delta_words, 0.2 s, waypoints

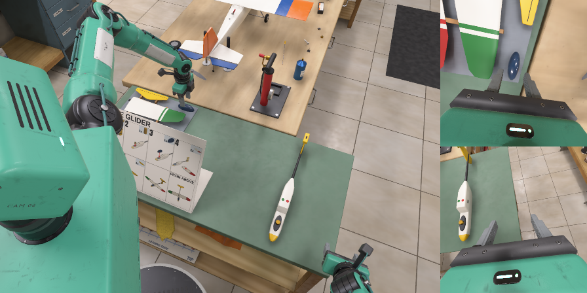R 369 948 287, 27 71 66, 92 1 -39, 75. L -154 1005 981, 0 100 0, 39 0 92, 46. Base. Camera 1065, 0 81 58, 100 0 0

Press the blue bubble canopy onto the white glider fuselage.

R right 0 L left 1 down 9 tipaway 0 B500500500
